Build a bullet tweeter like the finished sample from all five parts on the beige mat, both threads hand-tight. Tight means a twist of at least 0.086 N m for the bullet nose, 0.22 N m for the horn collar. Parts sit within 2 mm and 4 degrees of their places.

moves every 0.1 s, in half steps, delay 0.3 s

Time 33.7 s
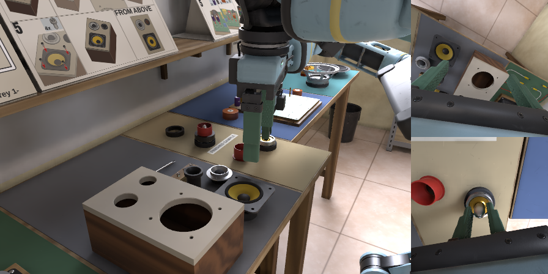C526 R544610473501600499525500597027e598551529 L520559363500600500468500405110e568512302

R500500500500390500500
R500500500500390500500
R500500500500390500500e499510503
R500502500500390500500
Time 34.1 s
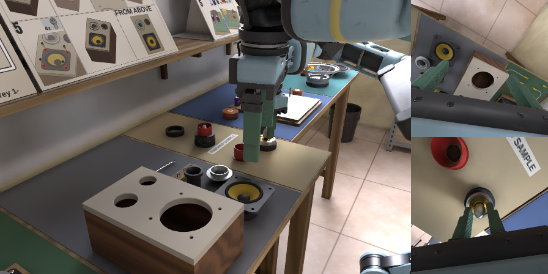C526 R544610473501600500445501584027e598554529 L520559363500600500468500405110e568512302

R500500500500390500500
R500500500500392500500e497508499
R500500500500390500500
R500500500500390500500
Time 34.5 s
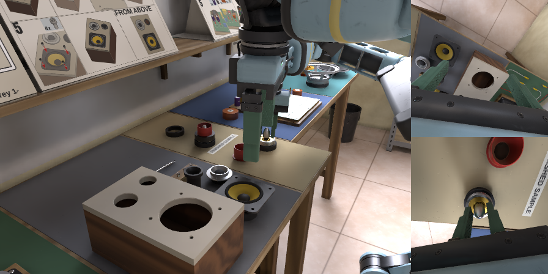C526 R544610473501600500401501515027e597556530 L520559363500600500468500405110e568512303

R500500500500390500500e501504502
R500500500500392500500
R500500500500390500500
R500502500500390500500
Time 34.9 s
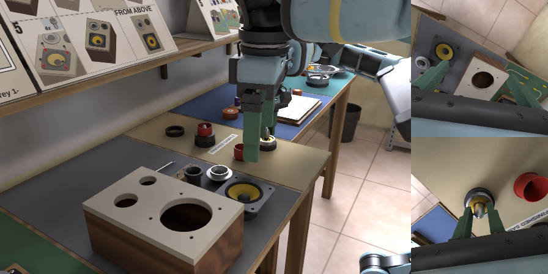C526 R544610473501600500423500437027e597559530 L520559363500600500468500405110e568512303

R500500500500400500500
R500500500502438499500e500496500
R500500500500478500500
R500498500500496500500
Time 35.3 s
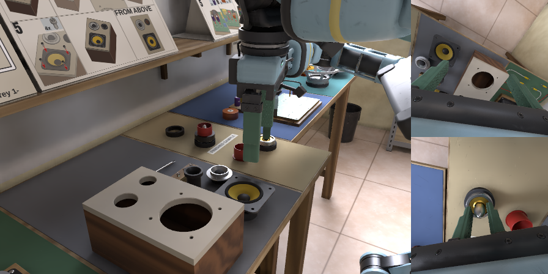C526 R544610473501600499495499400027e597561530 L520559363500600500468500405110e568512302

hold
R500500500500508500473
R500500500500546500500
R500500500500588500500
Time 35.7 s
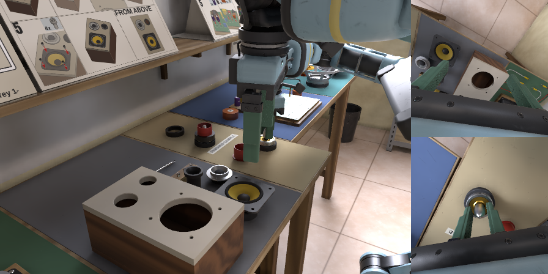C526 R544610473501600499523499403027e597560530 L520559363500600500468500405110e568512302

R500500500500608500500
R500500500500610500500e502486499
R500502500500610500500
R500502500500608500500
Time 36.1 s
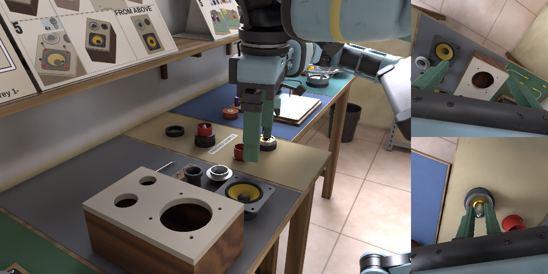C526 R544610473501600499489499401019e597560530 L520559363500600500468500405110e568512303

R500502500500608500500
R500502500500610500500e502486499
R500502500500610500500
R500502500500610500500
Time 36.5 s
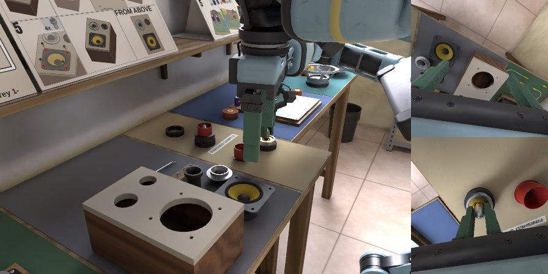C526 R544610473501600499419500442019e597558530 L520559363500600500468500405110e568512303

R500502500500610500500
R500502500500608500500e501490497
R500502500500608500500
R500502500499610498500e502486499 Le502500499
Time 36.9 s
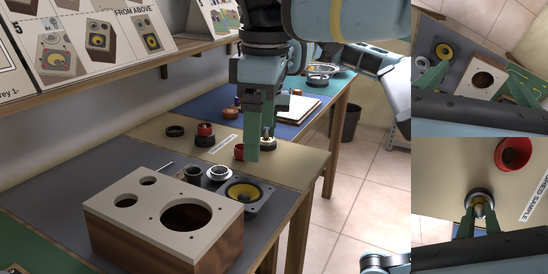C526 R544610473500600500402501522019e597556530 L520559363500600500468500405110e568512303

R500502500499610498500
R500502500500608500500
R500502500500610500500e501490497
R500502500500610500500
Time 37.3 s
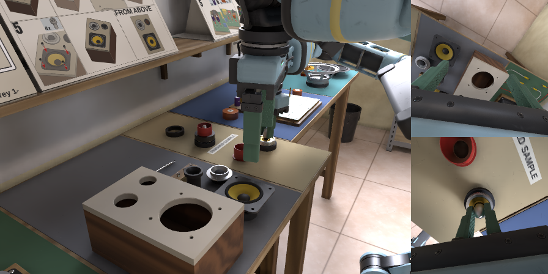C526 R544610473501600500450501587019e598553529 L520559363500600500468500405110e568512302

R500502500500610500500e503484498
R500502500500610500500
R500502500500610500500
R500502500500610500500e502484496
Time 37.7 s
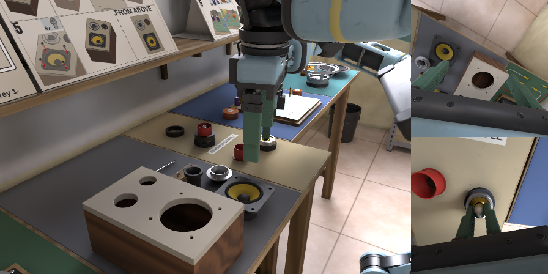C526 R544610473501600500531500595019e598551529 L520559363500600500468500405110e568512303

R502502499500608500500
R500502500500610500500
R500502500500610500500e501484494
R500502500500602500500
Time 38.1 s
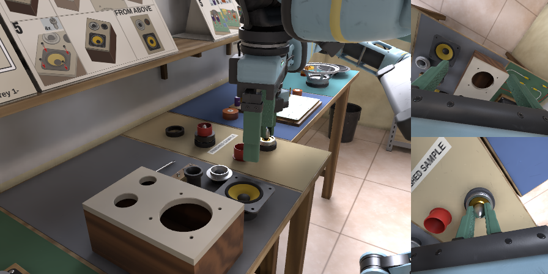C526 R544610474501600500591500541019e598548528 L520559363500600500468500405110e568512303

R500502500500564500500
hold
R500502500500504500500
hold
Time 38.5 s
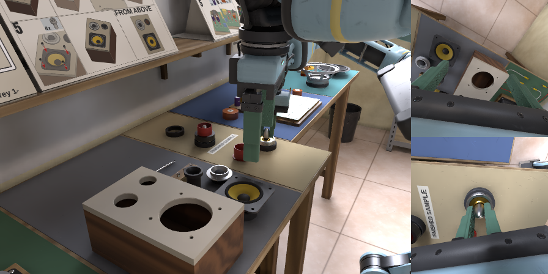C526 R544610474501600500593499462019e599544527 L520559363500600500468500405110e568512303

hold
R500502500500454500514
R500502500500410500508
R500502500500396500500e498514504
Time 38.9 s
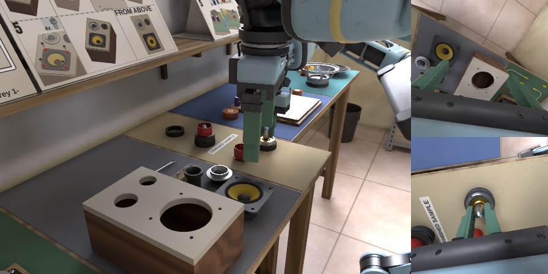C526 R544610474501600500588499452019e599544527 L520559363500600500468500405110e568512303

R499500498500396500500
R500498500500396500500
R500500500500396500500e501510504
R500500500500398500500
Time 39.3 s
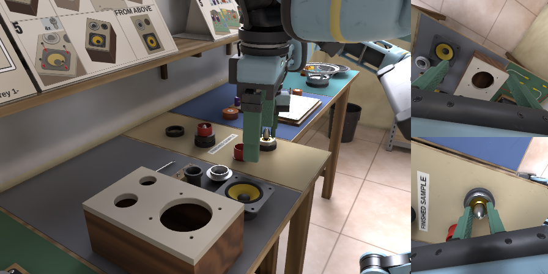C526 R544611474501600500600499504027e599547528 L520559363500600500468500405110e568512303

R500500500500398500500
R500500500500396500500
R498500501500396500500e499510503
R500500500500396500500
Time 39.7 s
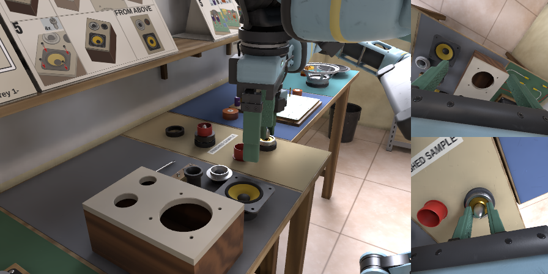C526 R544611473501600500568500573027e598549528 L520559363500600500468500405110e568512303

R500500500500396500500
R500500500500396500500
R500500500500396500500e502504503
R500500500500396500500
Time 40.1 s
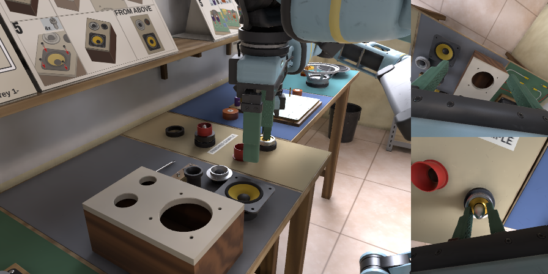C526 R544611473501600500496500600027e598552529 L520559363500600500468500405110e568512303

R500500500500398500500
R501500502500396500500
R500500500500394500500
R500500500500396500500e497508499
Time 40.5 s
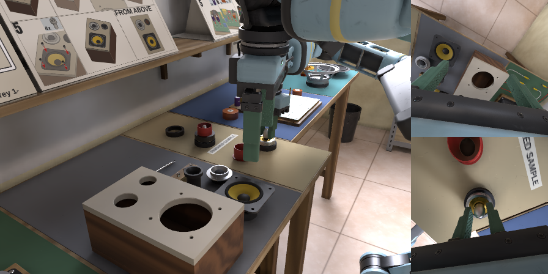C526 R544610473501600500426500567027e597554529 L520559363500600500468500405110e568511303

R500500500500396500500
R500500500500398500500
R500500500500396500500e496506498
R500500500500398500500
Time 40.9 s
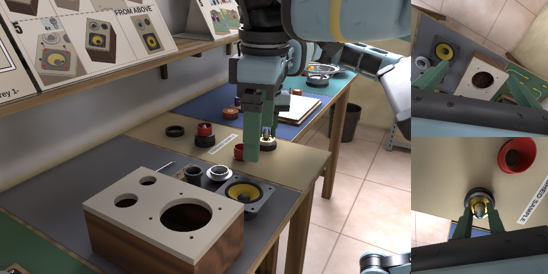C526 R544610473501600500400501494027e597557530 L520559363500600500468500405110e568512303

R500500500500396500500
R500500500500396500500e500504500
R500500500500398500500
R500500500500396500500
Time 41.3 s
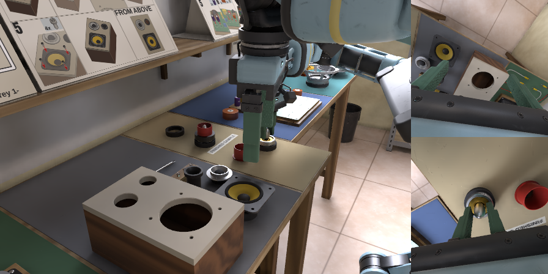C526 R544610473500600500433500426027e597559530 L520559363500600500468500405110e568512303

R500502500502402499500
R500500500502440499500
R500500500500480500500
hold
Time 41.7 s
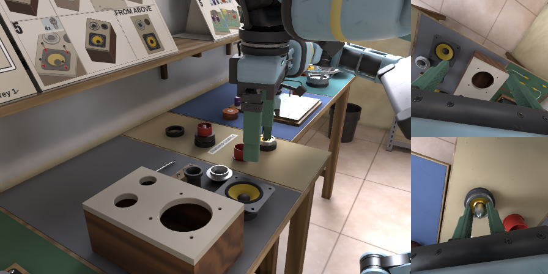C526 R544610473501600499506499400027e597561530 L520559363500600500468500405110e568511303

R500500500500500500500
hold
R500500500500508500473
R500500500500548500500e503488501
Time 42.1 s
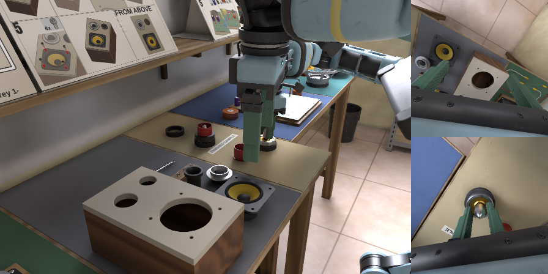C526 R544610474501600500532499405027e597562530 L520559363500600500468500405110e568511303

R500500500500588500500
R500500500500606500500
R500500500500608500500
R500500500500610500500e503488501
